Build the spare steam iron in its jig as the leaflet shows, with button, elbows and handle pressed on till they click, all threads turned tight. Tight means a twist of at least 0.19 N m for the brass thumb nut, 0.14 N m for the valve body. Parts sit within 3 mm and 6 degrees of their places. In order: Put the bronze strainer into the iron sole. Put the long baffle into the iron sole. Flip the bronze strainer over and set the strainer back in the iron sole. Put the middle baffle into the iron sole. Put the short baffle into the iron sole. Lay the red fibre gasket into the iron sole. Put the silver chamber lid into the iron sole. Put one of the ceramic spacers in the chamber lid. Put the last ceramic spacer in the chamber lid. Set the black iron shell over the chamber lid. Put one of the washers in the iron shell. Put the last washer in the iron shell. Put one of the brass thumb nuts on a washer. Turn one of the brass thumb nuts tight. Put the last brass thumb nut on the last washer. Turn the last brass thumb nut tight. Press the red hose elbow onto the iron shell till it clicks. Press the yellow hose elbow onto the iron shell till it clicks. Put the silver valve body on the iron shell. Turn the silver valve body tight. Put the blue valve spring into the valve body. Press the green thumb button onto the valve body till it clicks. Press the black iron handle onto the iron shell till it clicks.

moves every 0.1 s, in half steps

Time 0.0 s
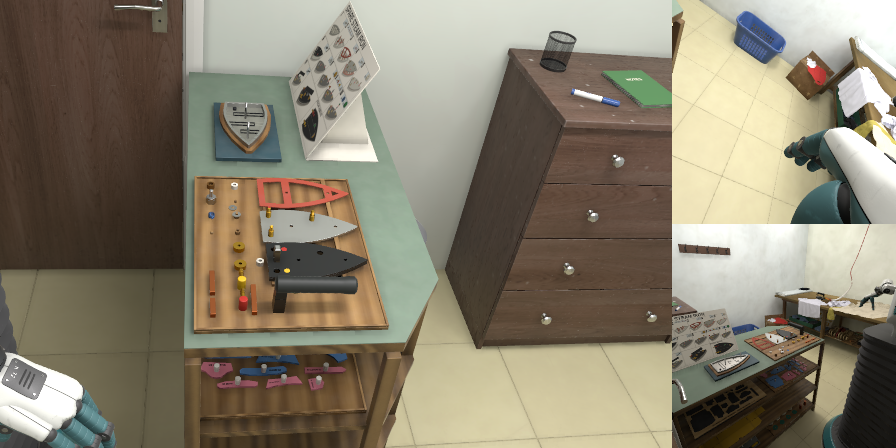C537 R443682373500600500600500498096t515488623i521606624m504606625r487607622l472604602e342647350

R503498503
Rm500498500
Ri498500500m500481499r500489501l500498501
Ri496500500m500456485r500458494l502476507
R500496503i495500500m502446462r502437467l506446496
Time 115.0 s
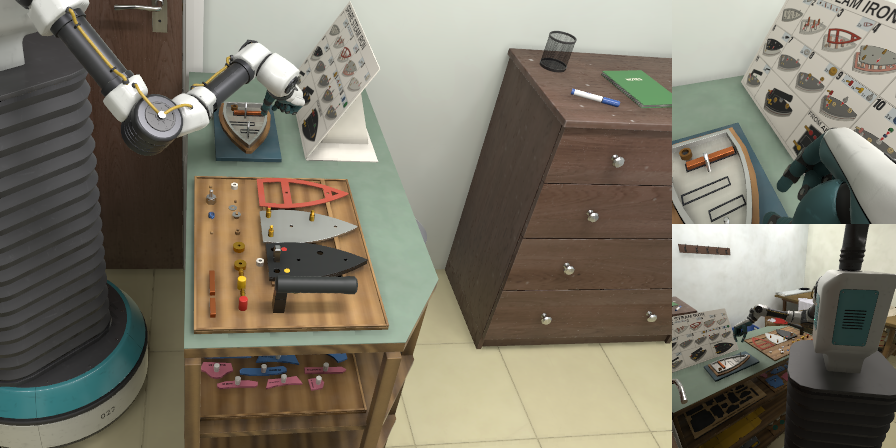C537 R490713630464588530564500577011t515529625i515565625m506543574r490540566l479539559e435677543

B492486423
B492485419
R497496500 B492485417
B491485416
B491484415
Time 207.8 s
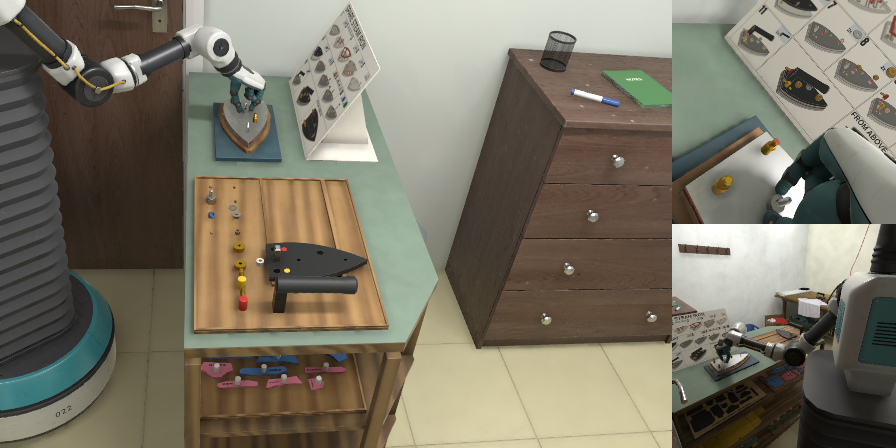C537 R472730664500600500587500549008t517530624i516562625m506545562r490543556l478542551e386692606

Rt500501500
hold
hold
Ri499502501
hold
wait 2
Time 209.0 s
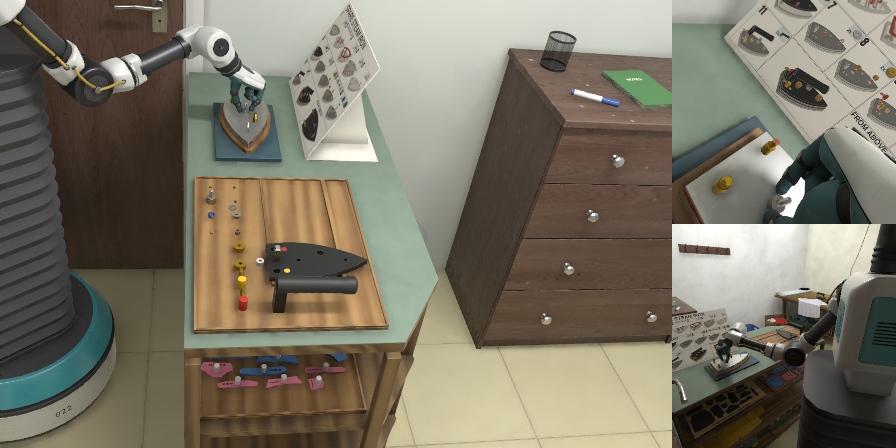C537 R472730664500600500587500549008t516531624i515562625m506545562r490543556l478542551e386692606

Rt500499500i499503500
hold
hold
Rt500499500
Ri500502500
hold
hold
R497496500
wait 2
Ri500500501
R497494500
hold
Rm500500501
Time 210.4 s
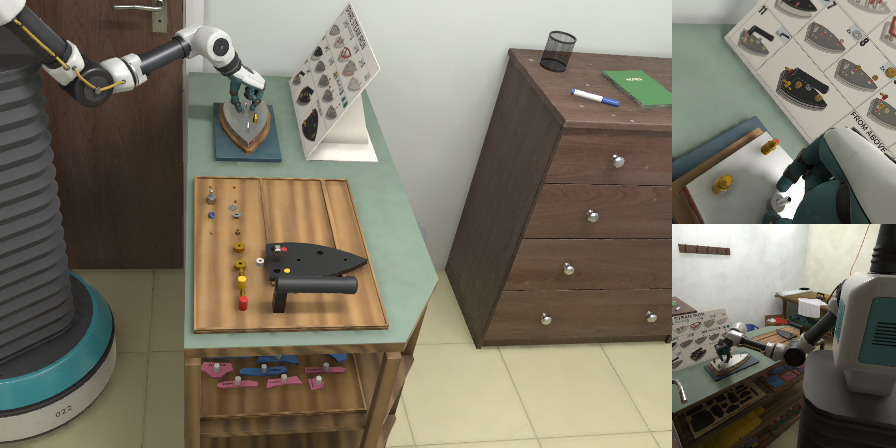C537 R472730664500600500587500549011t516529624i515565626m506545562r490543556l478542551e386692606

Rt500499500i500501499m500500504r500500503l500499504
Rt499498501i500501500m500499504r500498506l500499503
Rm500499507r500499503l501497504
R497486500m500500505r500498505l501498503
R497468500m500500503r500499505l501499503
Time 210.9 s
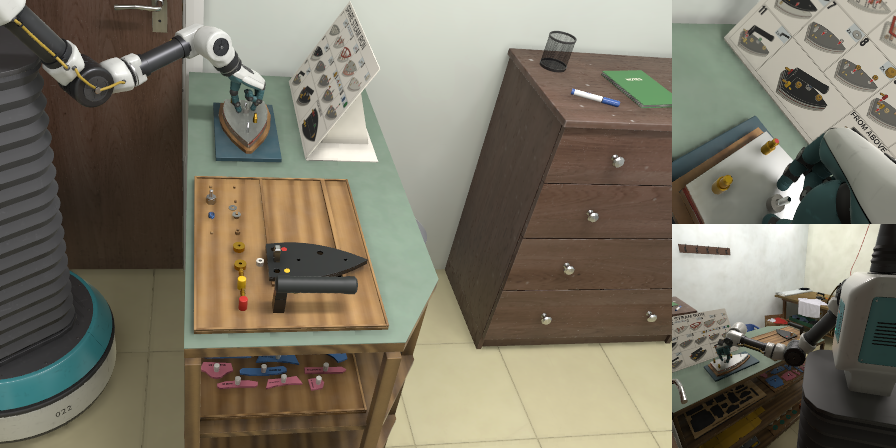C537 R472730664500600500587500549013t515527625i515567626m506543568r490542561l479539555e386692606

R499442498m500500502r500498503
R499418493500504500500m500500502r500500502l500500502
R502416472500512500500m500500502
R507440441500524500500m500500502
R511468412500534500500m500500502
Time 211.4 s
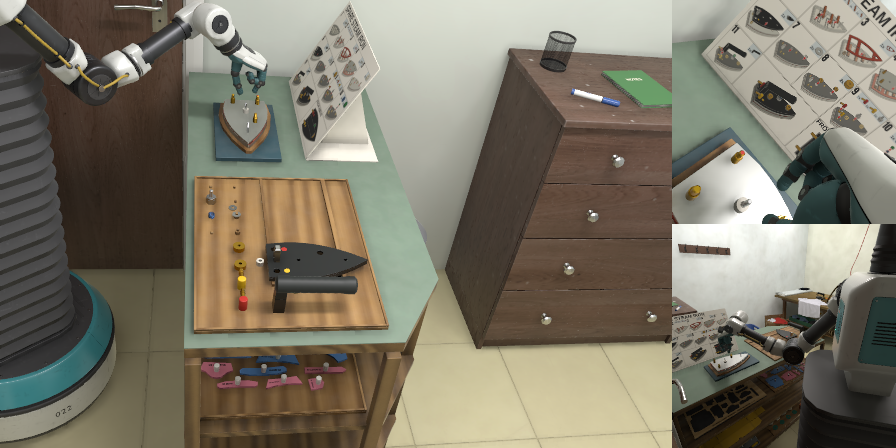C537 R473714658500600500591500542013t515527625i515567626m506543572r490540566l479539559e388692605

R516486392500542500500m500500502
R516494384500546500500
R516498384498546501500
R516498384498546501500
R516496386497546500500
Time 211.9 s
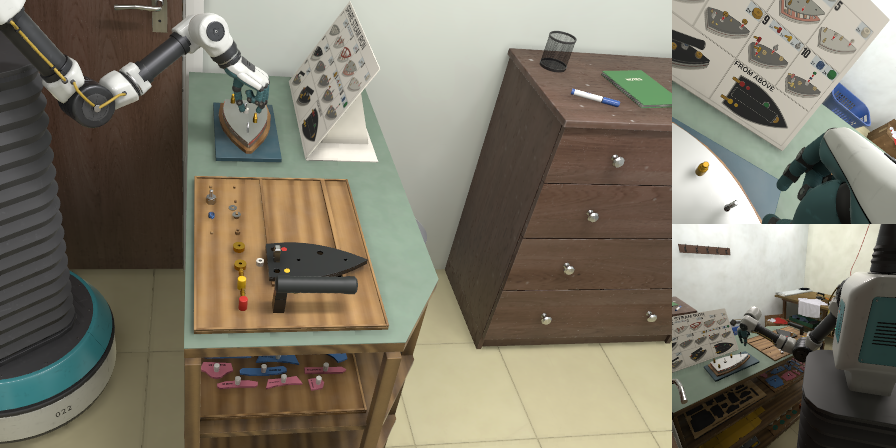C537 R477713630500600501600500505013t515527625i515567626m506543574r490540566l479539559e391696587

R516496384499546498500
R515496385500546500500
R516496384500546500500
R516496384498546501500
R516496386498546501500
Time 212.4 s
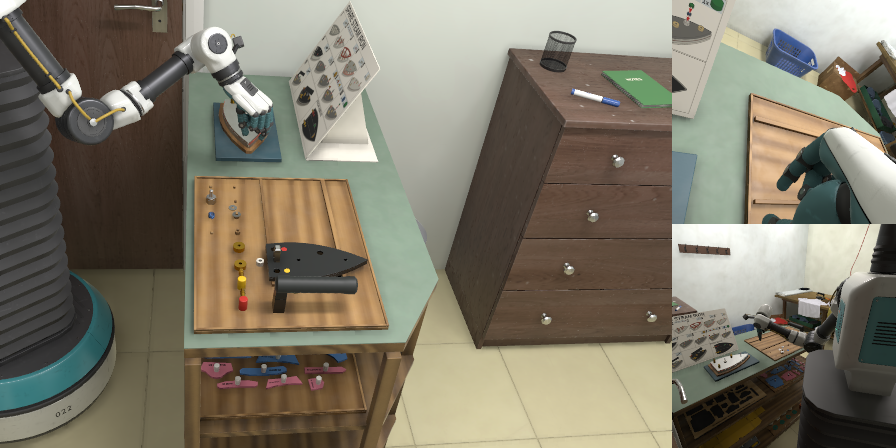C537 R481713601500600501594500466013t515527625i515567626m506543574r490540566l479539559e397693565

R516496384498546501500
R518496382499546498500
R518496385499546498500
R516496384500546500500
R516496384500546500500
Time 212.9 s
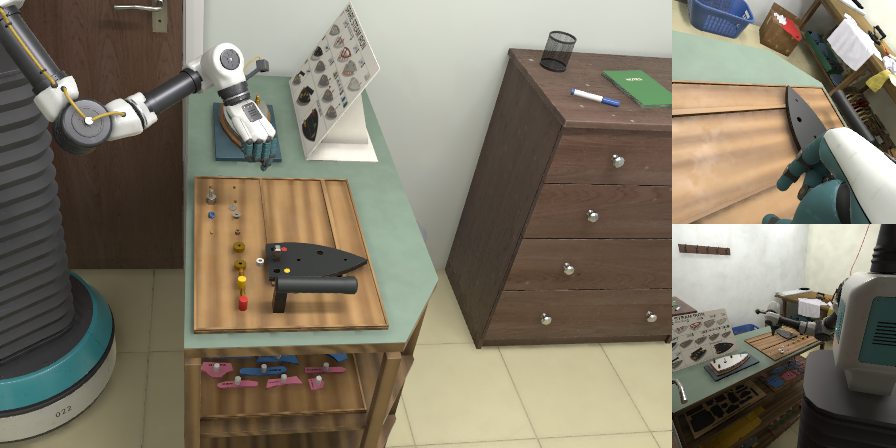C537 R486713572500600500573500432013t515527625i515567626m506543574r490540566l479539559e402683543

R516496384500546500500
R516496384498548501500
R518496385498546501500
R518496385500546500500
R516496389499544498500
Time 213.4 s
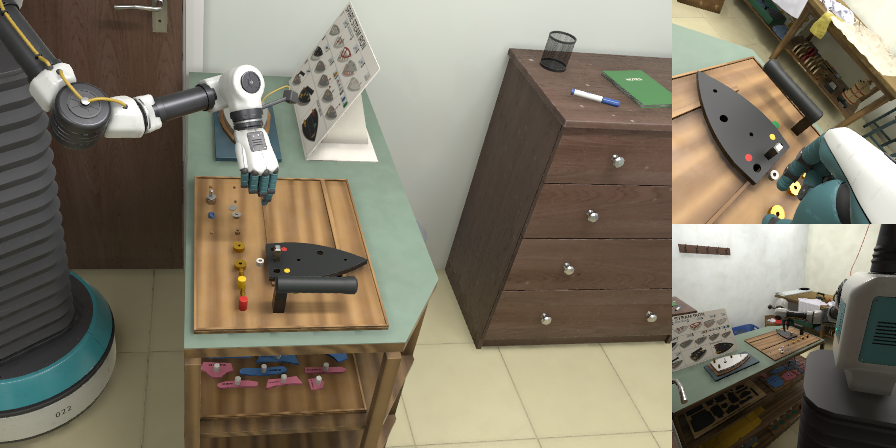C537 R491713542500600501541501409013t515527625i515567626m506543574r490540566l479539559e407667529

R514500390499544498500
R511504412500536500500
R506510442500524500500
R502508472497512500500
R498504491497504500500
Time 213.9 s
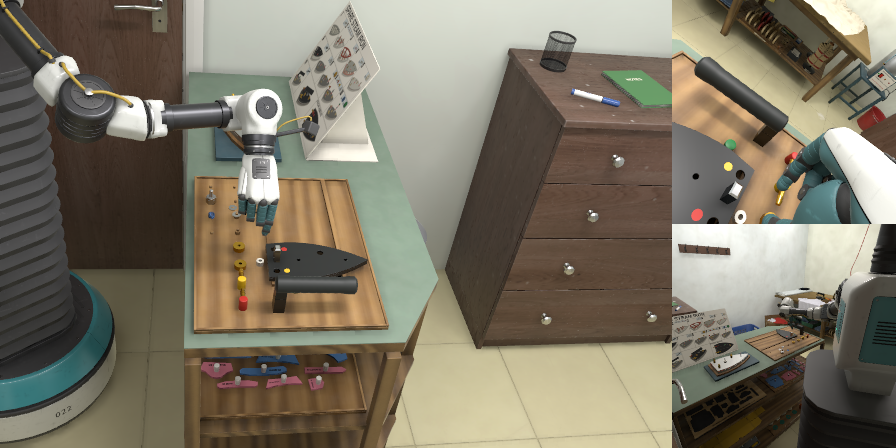C537 R494715523500600501515501401013t515527625i515567626m506543574r490540566l479539559e409664530

hold
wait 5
R497496503
hold
hold
hold
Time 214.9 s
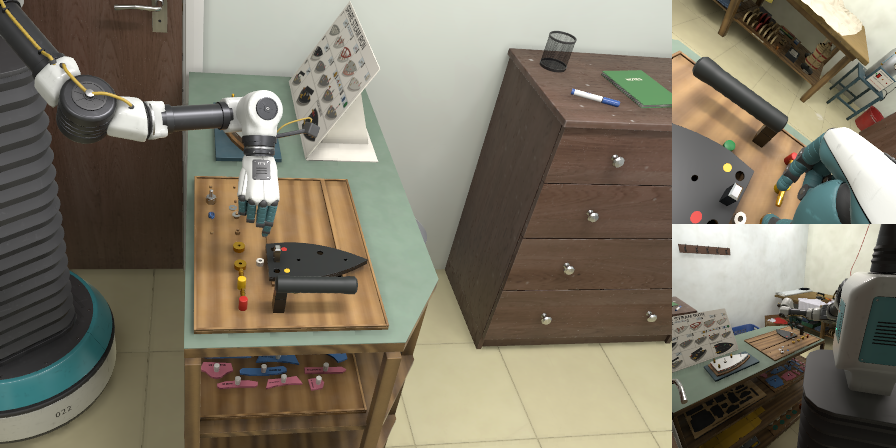C537 R494715523500600500515500401013t515527625i515567626m506543574r490540566l479539559e409665530

R496516501t500499500i500501500
R494538502
R493570504
R494584502
R495580504
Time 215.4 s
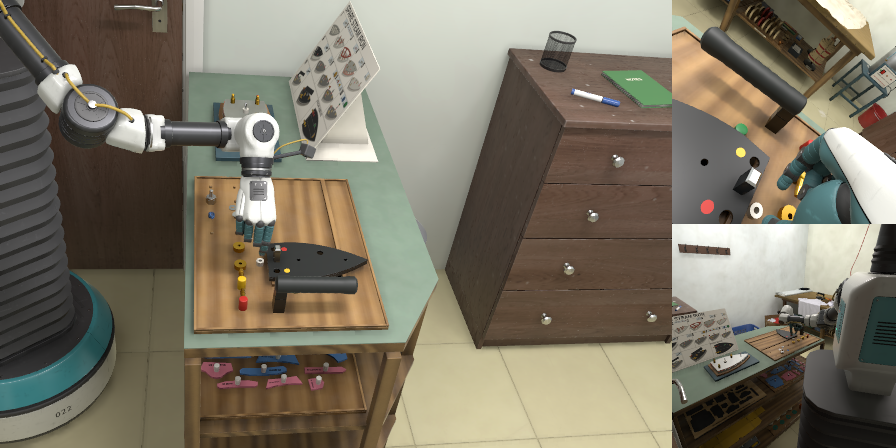C537 R493730523499600500515500401015t515526625i515567626m506543574r490540566l479539559e408672536

R497560503
R498536501
R497520500
R497506500
R496504501
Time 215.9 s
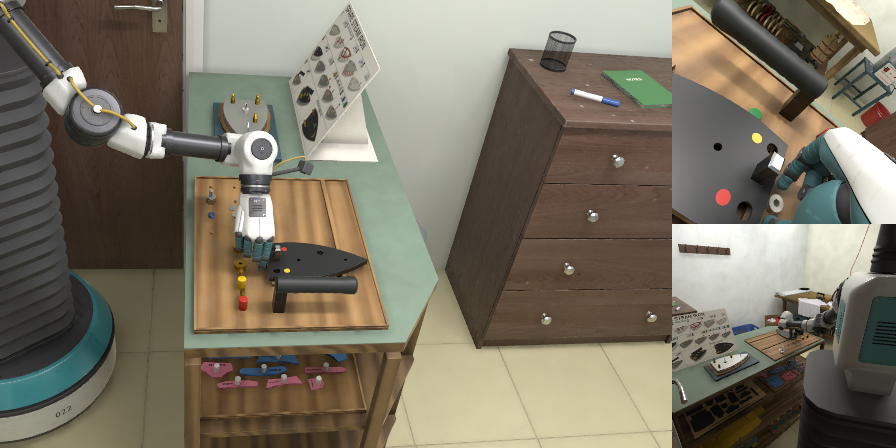C537 R493738523500600500515500401015t515526625i515567626m506543574r490540566l479539559e408676543

hold
hold
hold
Rt500507500i500494500
R497496500
Rt500506500i500494500
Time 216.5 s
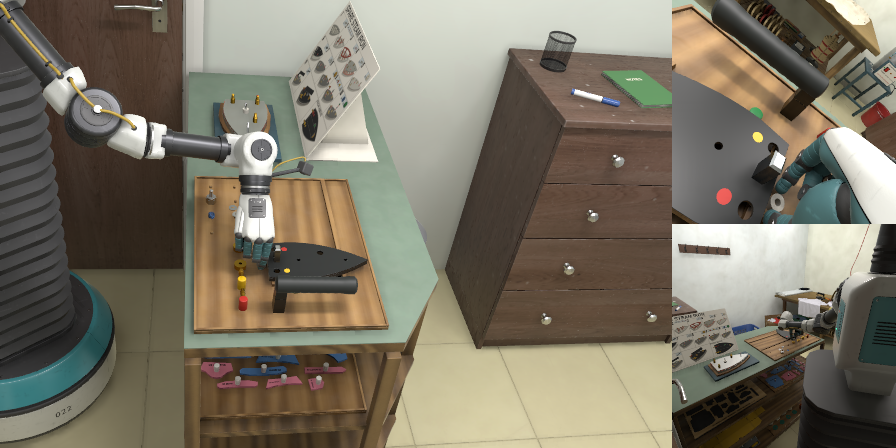C537 R493738523500600500515500401006t515532625i515562626m506543574r490540566l479539559e408677543

Rt500506500i501494500
Rt500505500i501493500
Rt500504498i500495498
Rt501509496i501490496m500500498r500500498l500501499
Rt502515494i502486494m500500497r500500497l501500497
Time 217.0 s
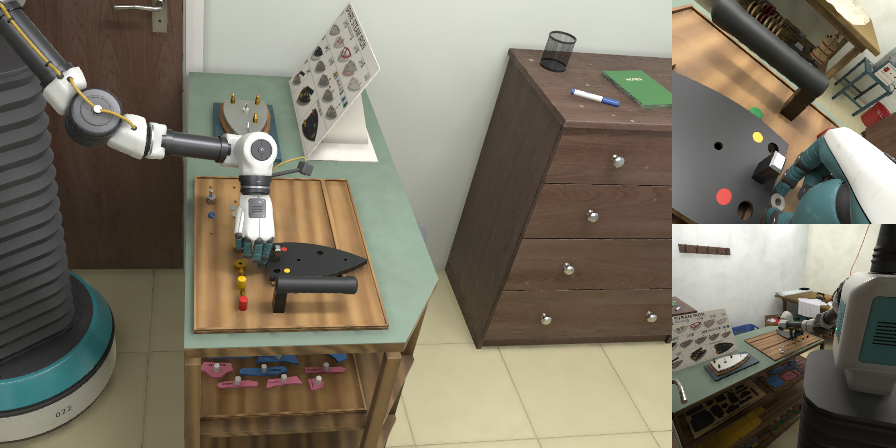C537 R493738523500600500515500401003t515534624i516559625m507544573r490541565l478539558e408677543

Rm500500497r500500497l501501497
Rm500500497r500500497
Rm500500497r500500497l501501498
Rm500500497r500500497l500500498
Rm500500497r500500497l500500498
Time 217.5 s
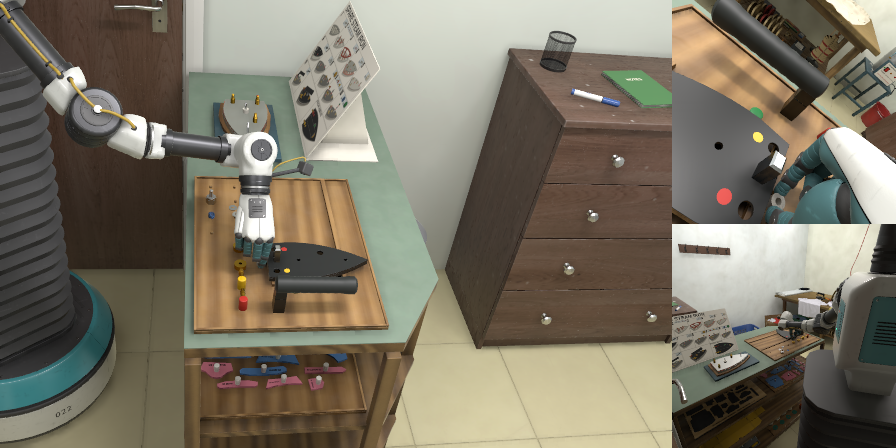C537 R493738523500600500515500401002t515534624i516559625m507544568r490540560l479540554e408677543

hold
R496492501m500500497r500501497l500501498
R496484501
R496472501m500500497
R498458501m500501498r499501499l500501499
R498434501
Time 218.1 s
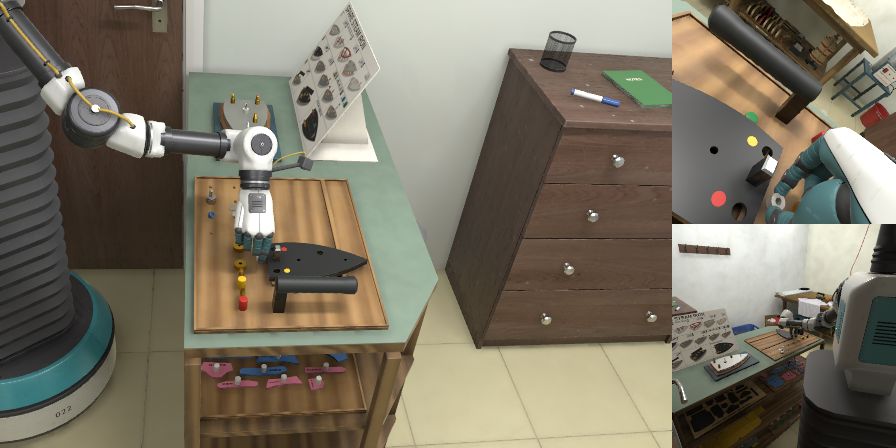C537 R493734523500600500515500401003t515534624i516559625m507544564r490541557l478541552e408675540

R497406500
R495396510502494499500
R493406529503484500500
R487434561501470502500
R481464592501454502500
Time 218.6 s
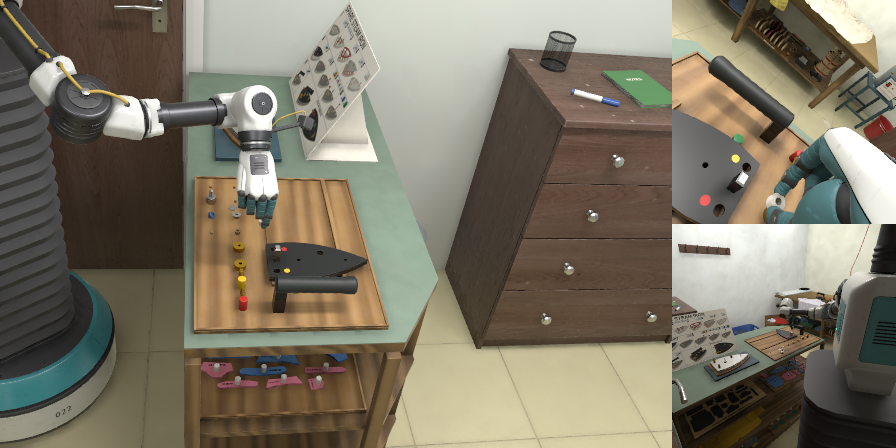C537 R493713529500600500525500403003t515534624i516559625m507545563r490542556l478542551e408662526

R478488613500442500500
R479496620500438500500
R479498623500438500500
R480498625501436502500
R479496620500438500500
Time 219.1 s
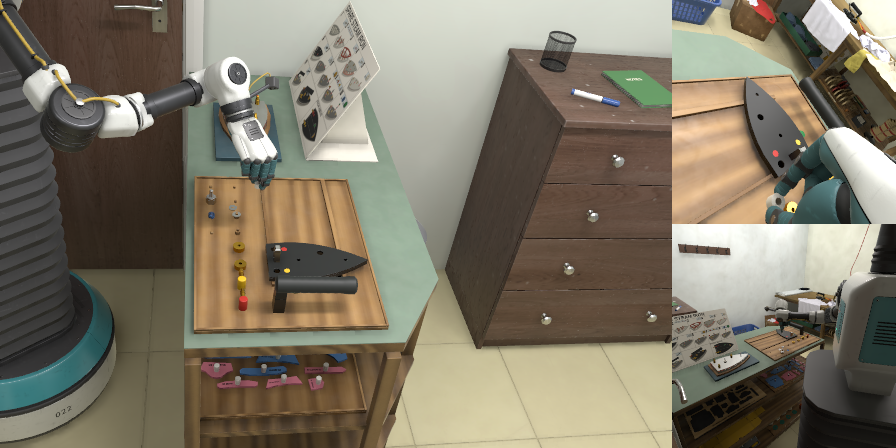C537 R488712558500600500570500429003t515534624i516559625m507545563r490542556l478542551e404670528

R479496620502438499500
R479498623502438499500
R479498620500438500500
R480498622500436500500
R479496620500436500500
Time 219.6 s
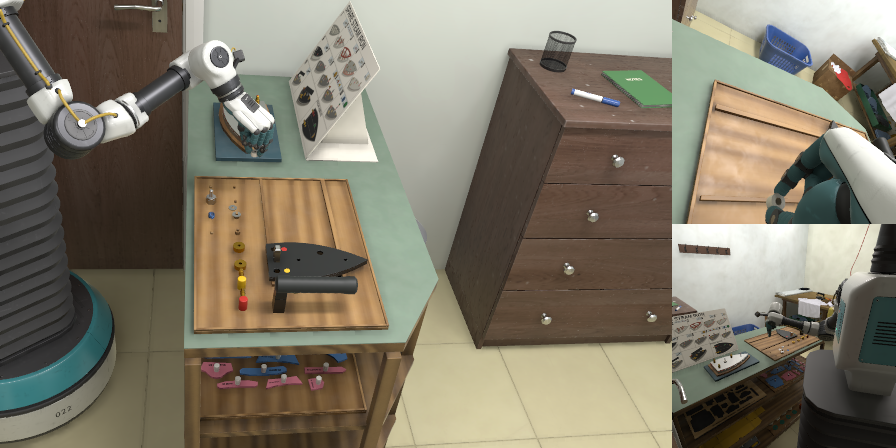C537 R483712588500600500597500474003t515534624i516559625m507545563r490542556l478542551e399685544

R479496620502438499500
R479496620502438499500
R479498620500438500500
R479498620500436500500
R479498618502438499500
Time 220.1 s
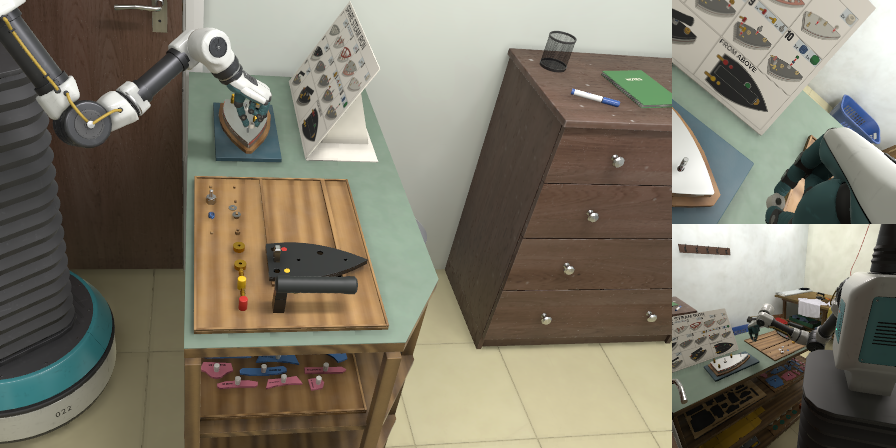C537 R478712618500600500596500528003t515534624i516559625m507545563r490542556l478542551e396694566

R480498615502440499500
R482500597502450499500
R486504567500464500500
R490506535500480500500
hold
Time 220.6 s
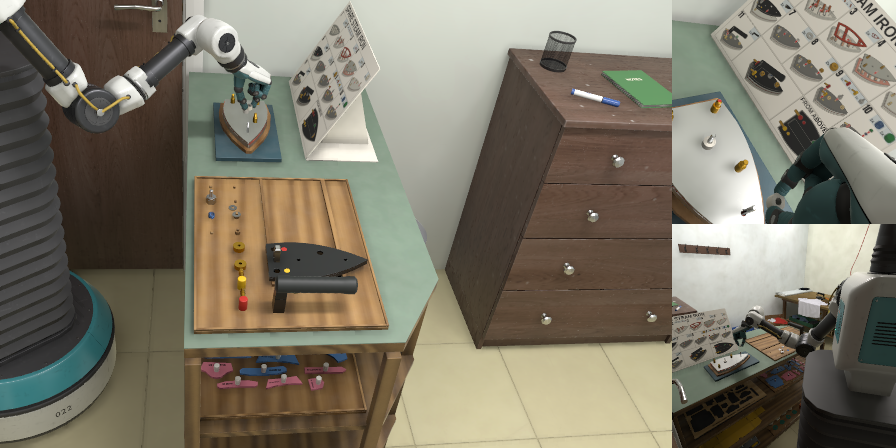C537 R475713639500600500579500561003t515534624i516559625m507545563r490542556l478542551e395694581

R497496503
Rt503514496m500500499r500501499
hold
R497500500
R498512501
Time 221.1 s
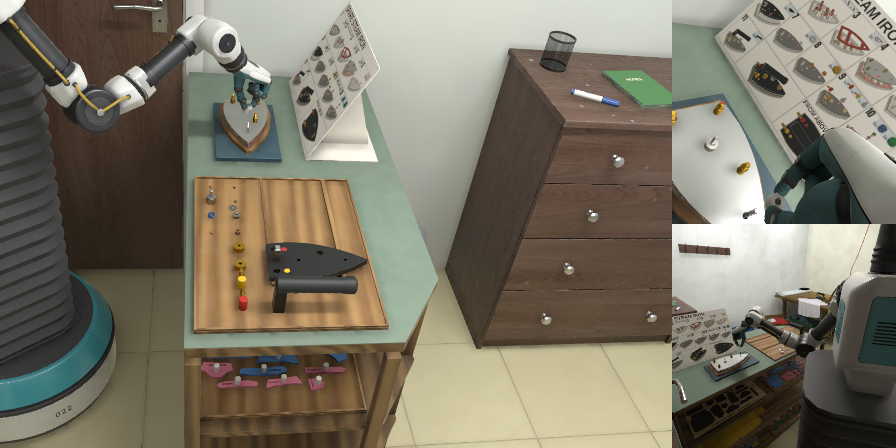C537 R475713639500600501579500562003t516534624i516559625m507545563r490543556l478542551e395694582

R500526500
R499532498
R499530498
R497520500
R497512500
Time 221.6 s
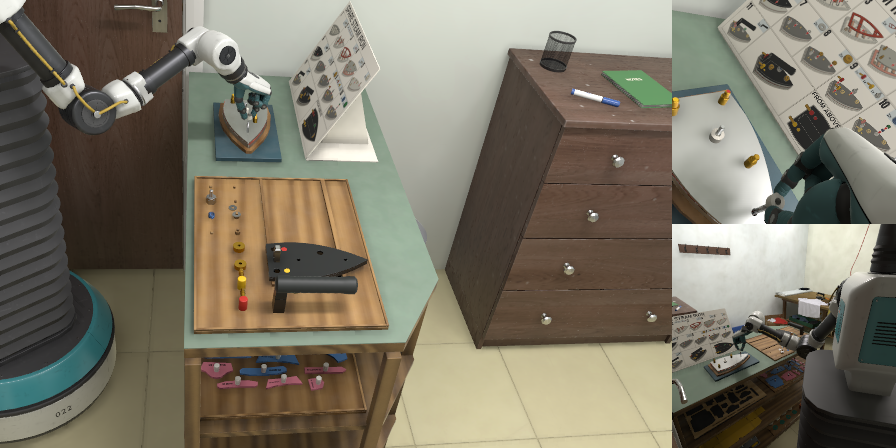C537 R475721639500600500579500562003t516534624i516559625m507545563r490543556l478542551e393695581

hold
hold
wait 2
R497498500
R498500501
R498502501
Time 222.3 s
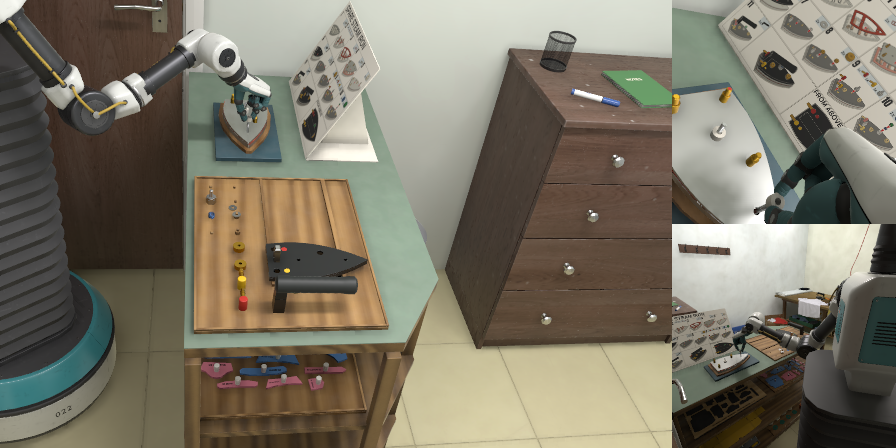C537 R476722639500600501579500562003t516534624i516559625m507545563r490543556l478542551e393696581

R497502500
R497506500
R497508500
R497508500
R498508501499500498500
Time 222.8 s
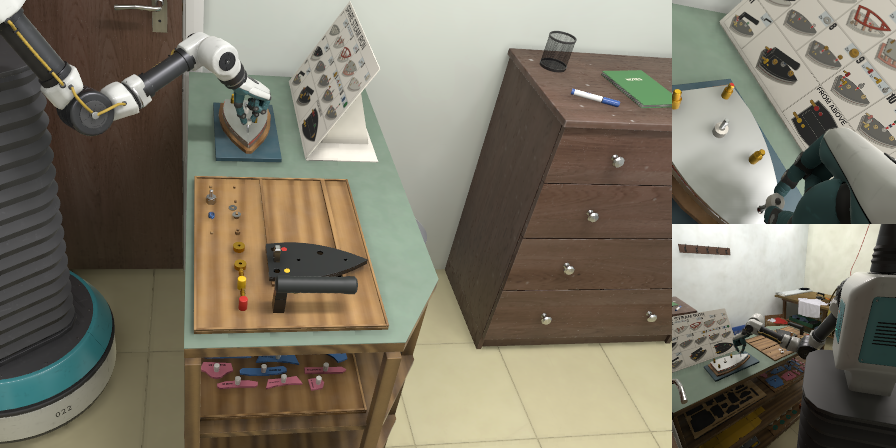C537 R476724639500600500579500562003t516534624i516559625m507545563r490543556l478542551e393696581

R498508501
R498508501
R497510500
R497510500
R498510501
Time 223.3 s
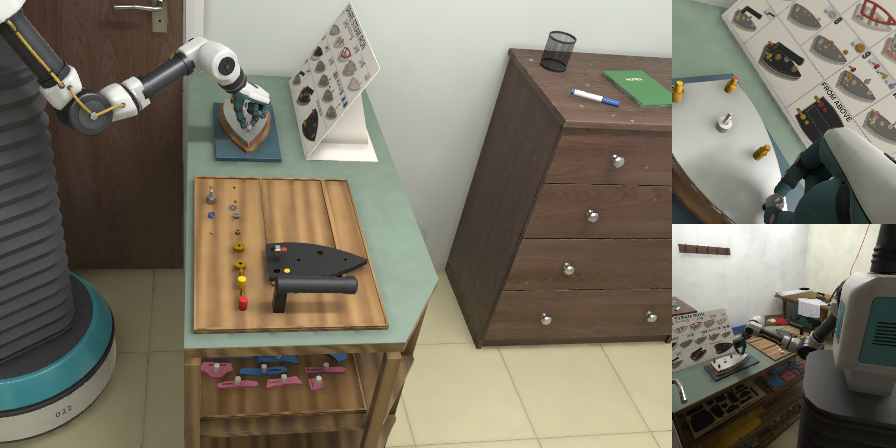C537 R476727639500600500579500562003t516534624i516559625m507545563r490543556l478542551e392697581

R498508501
R497508500
R497510500
hold
R498502501
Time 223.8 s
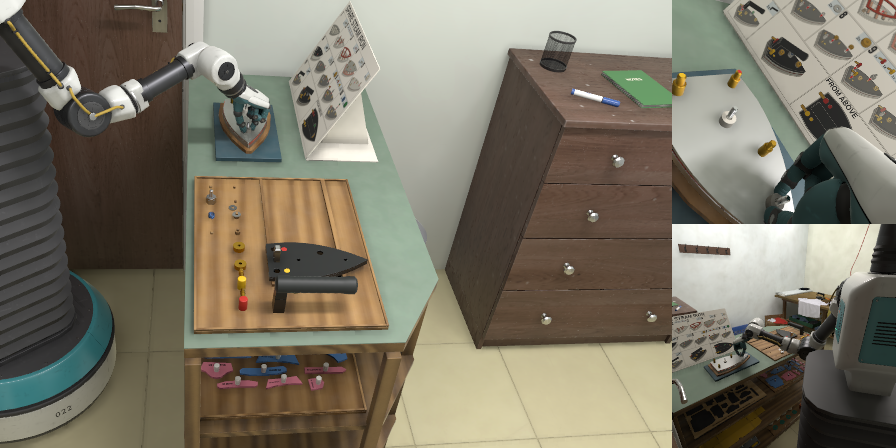C537 R476730639500600500579500562003t516534624i516558625m507545563r490543556l478542551e391697581

R497496500
hold
hold
Rt501515495
hold
hold
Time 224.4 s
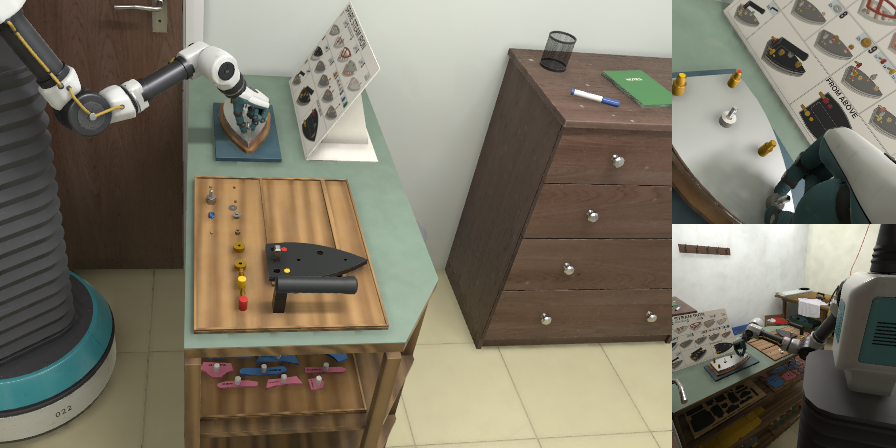C537 R476730639500600500579500562003t516534624i516559625m507545563r490543556l478542551e391697581

hold
Rt501511497i502490497
Rt500504499i500497499
Rt500499500i500501500
Rt500497500i499503500
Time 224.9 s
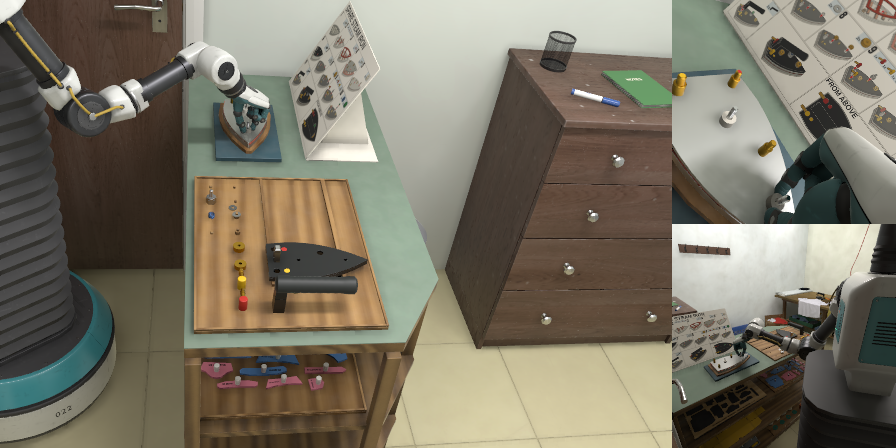C537 R476730639500600500579500562005t515532625i516560625m507545563r490543556l478542551e391697581

Rt500495500i499504500
hold
Ri500502500
Ri500501500
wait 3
R498478501
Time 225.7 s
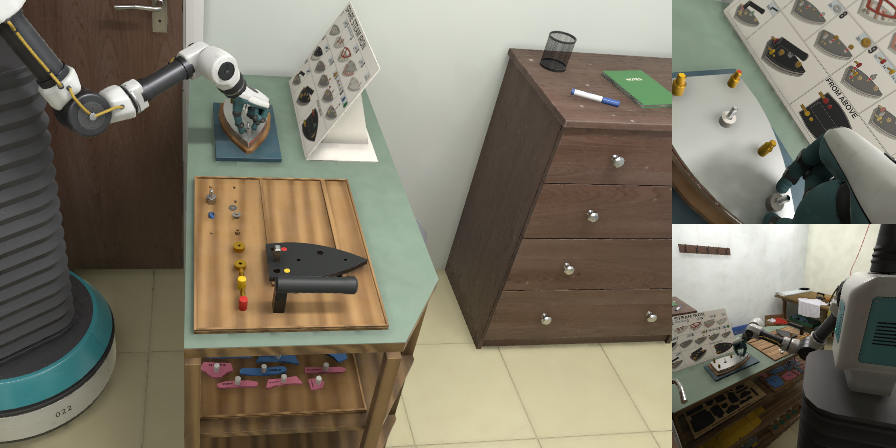C537 R476730639500600500579500562011t515528625i515564625m507545563r490543556l478542551e391697581

R497456500500498500500
R497426497500496500500m500500502r500498502l500499501
R494412492500492500500i500501500m500499507r500498506l500499503
R486424480500478500500m500500506r500500505
R474456464500460500500m500498505r500500503l501499505
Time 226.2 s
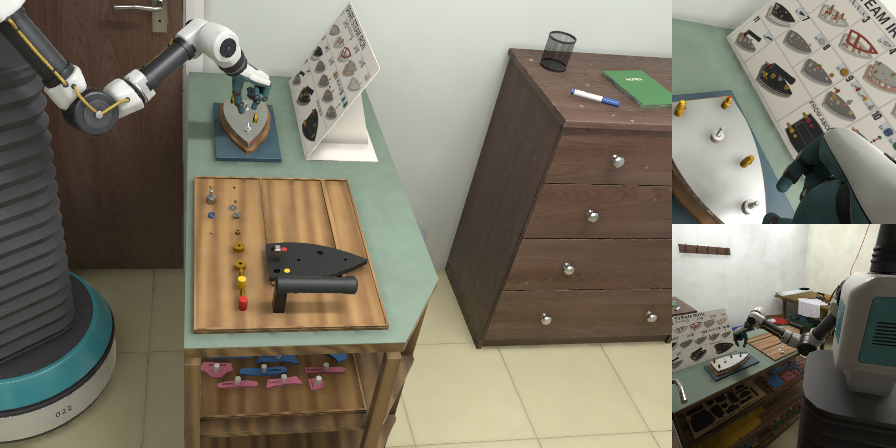C537 R474714636500600500572500570012t515528625i515565625m507544568r490541561l478540554e396694578

R467480449498448501500m499498504r500500502
R463490442501440502500m499500505r500500502l500500503
R461496442501438502500r500500502l500500502
R462498443501438502500m500501502r500500502
R462496446501438502500r500500502
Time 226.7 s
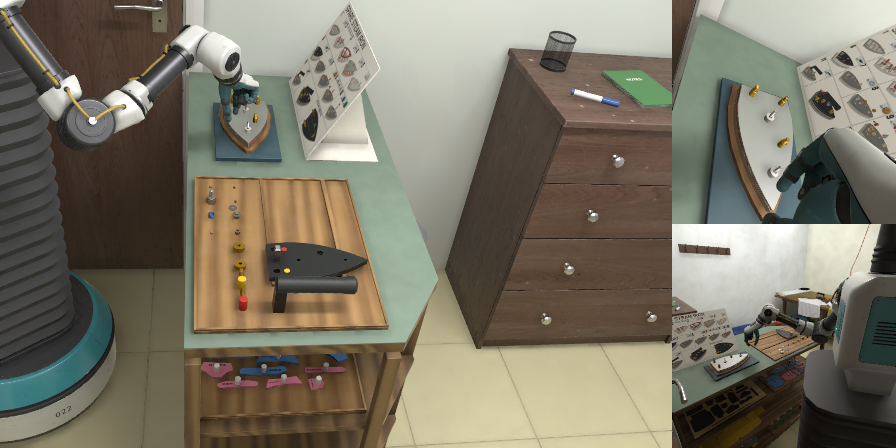C537 R466713622500600500529500596011t515528625i515565625m506543574r490541564l478540558e402686550

R462496443501438502500l501500501
R462498443501438502500r500499501
R463498442501438502500r500499501l500499501
R465498443501438502500
R465498443500440500500
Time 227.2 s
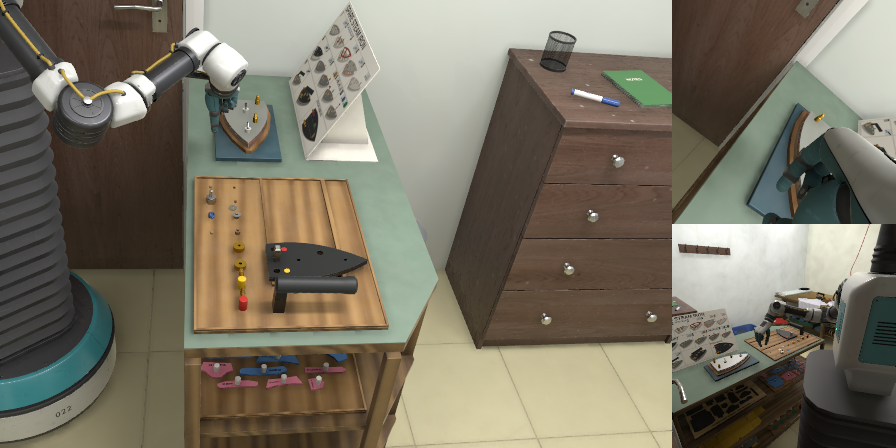C537 R456713608500600500476500597011t515528625i515565625m506543574r490540566l478539560e407669531

R465498443500438500500
R463498442500438503500l501500500
R463496442500438503500
R463498442498440501500
R465498443500440500500
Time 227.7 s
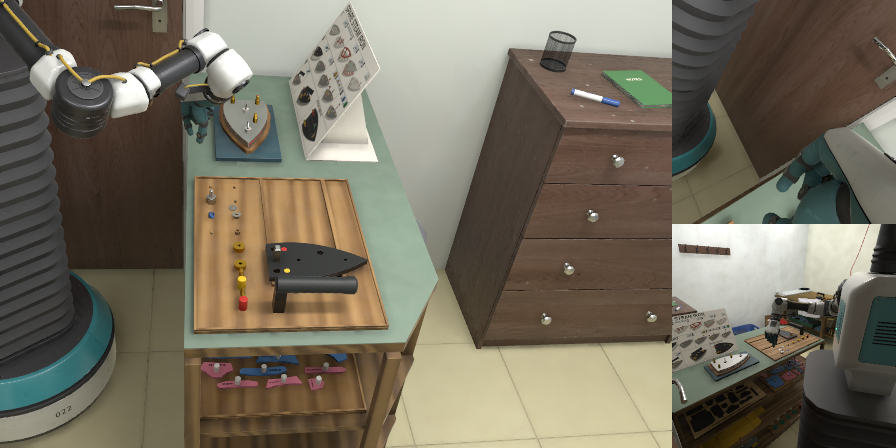C537 R448713594500600500430500572011t515528625i515565625m506543574r490540566l479539560e409659525

R462498443500438500500
R463496445498438501500
R465496446498442501500
R471498457498454501500
R480498470500468500500
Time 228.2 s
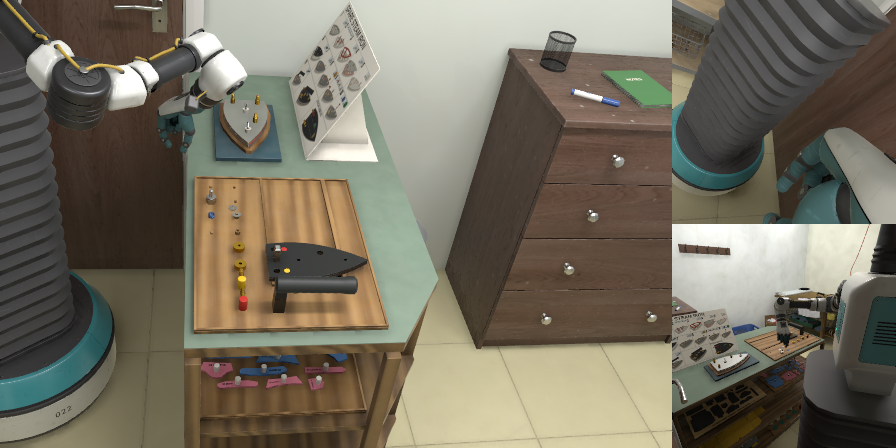C537 R440713581500600500405500532011t515528625i515565625m506543574r490540566l479539560e410652522

R490498485500484500500
R496496495500494500500
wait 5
R500498500
hold
hold
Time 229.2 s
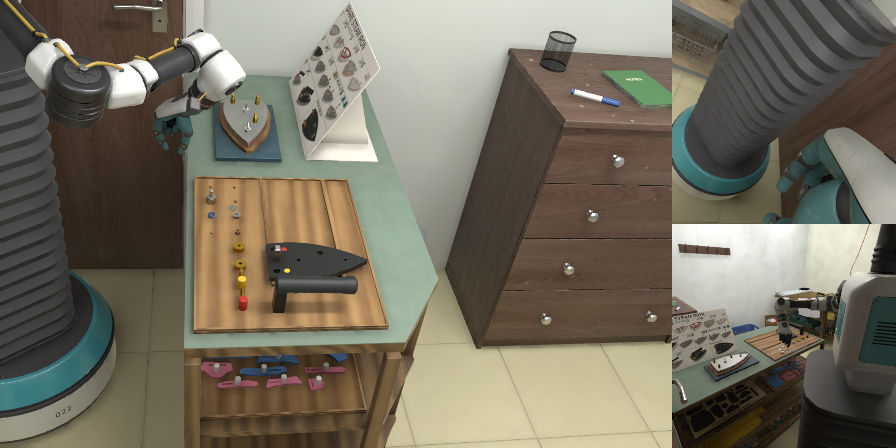C537 R439713580500600500404499527011t515528625i515565625m506543574r490540566l479539560e410651521

R498498501
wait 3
B499497501
B497494503
B496491505
B494489506
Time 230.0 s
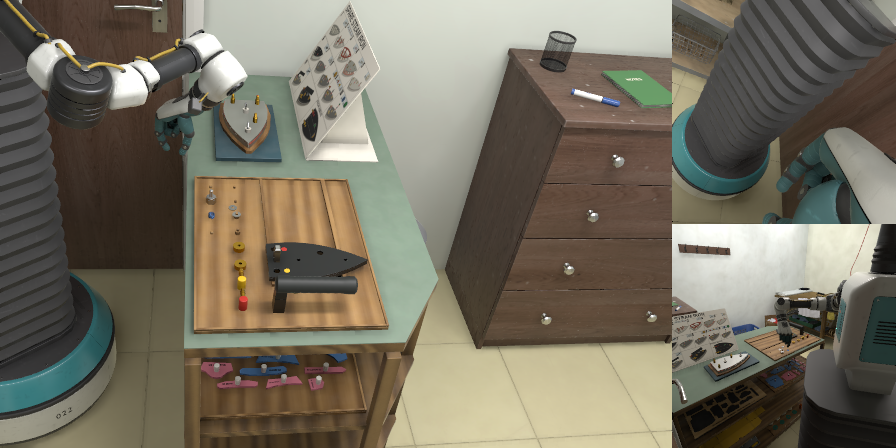C537 R440713579500600500404500527011t515528625i515565625m506543574r490540566l479539560e411651520

B493486507
B492483508
B491480510
B489477511
B488475513
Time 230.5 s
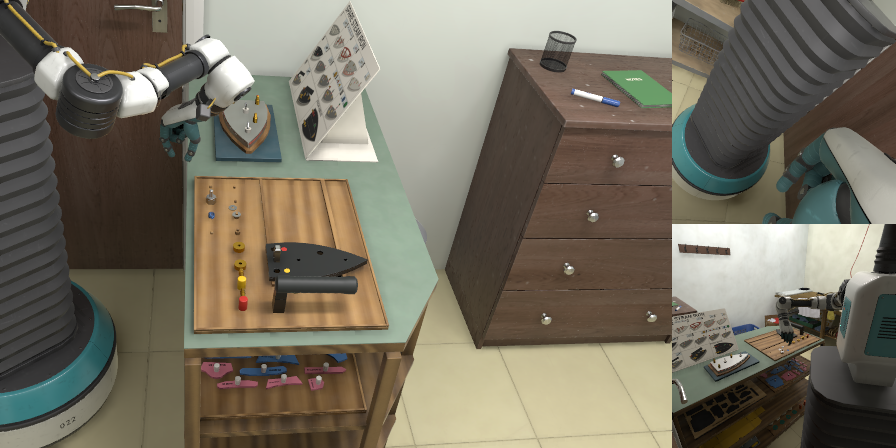C537 R444713573500600500403499524011t515528625i515565625m506543574r490540566l479539560e417651513

B487473514
B486470515
B485468516
B484467517
B483465518
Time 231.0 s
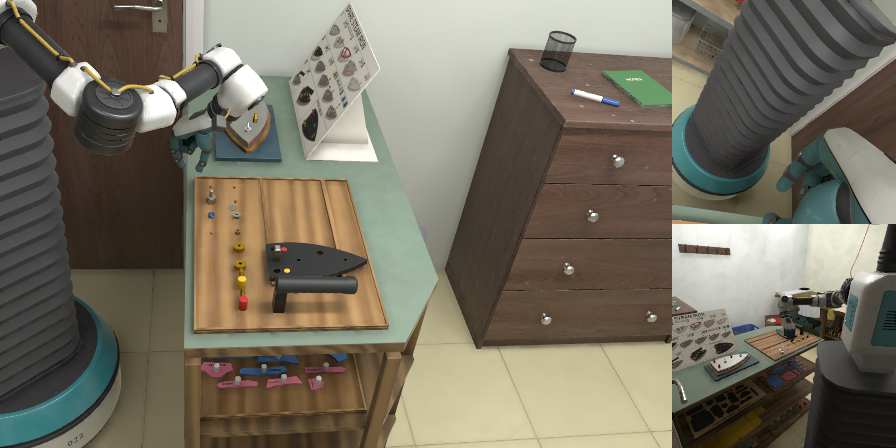C537 R452713564500600500402499518011t515528625i515565625m506543574r490540566l479539560e428651503

B483463518
B482461519
B482460520
B481460520
B481459520
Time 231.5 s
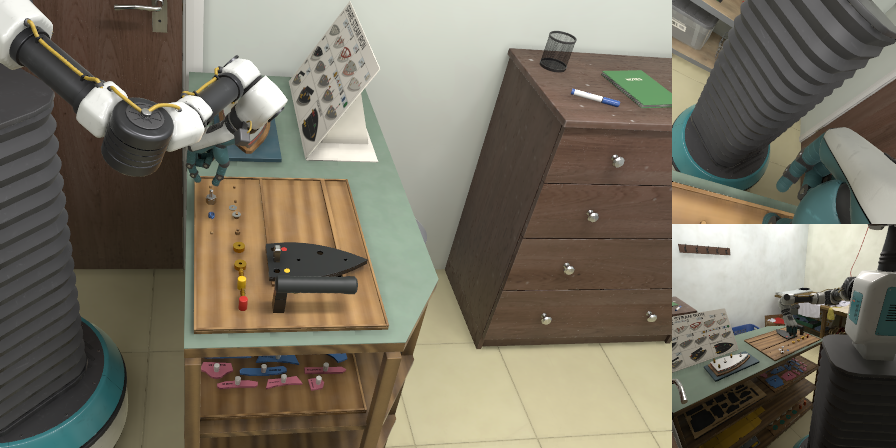C537 R462713552499600500401499511011t515528625i515565625m506543574r490540566l479539560e443651490

B481458521
B481458522
B480459521
B480458521
B481458521
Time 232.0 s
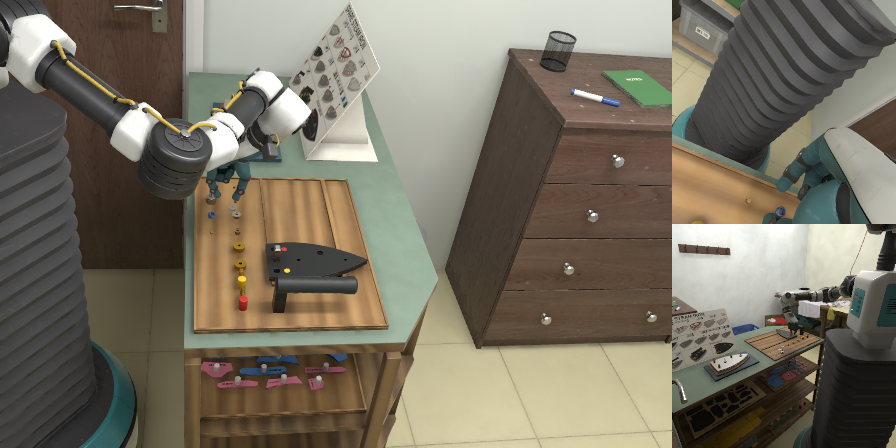C537 R474713541500600500400500504011t515528625i515565625m506543574r490540566l479539560e459651477

B481458520
B481459520
B482461519
B482462519
B483464518
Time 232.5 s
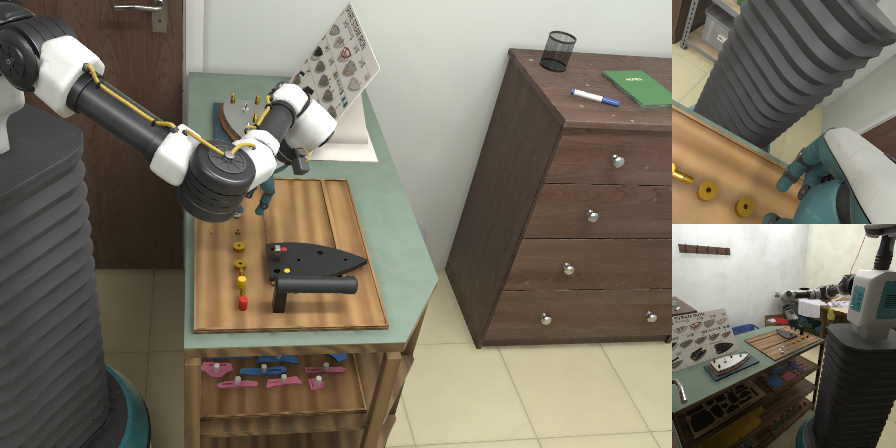C537 R487713531499600500400499496011t515528625i515565625m506543574r490540566l479539560e477651466

B484466518
B485467517
B485469516
B486471515
B487473513
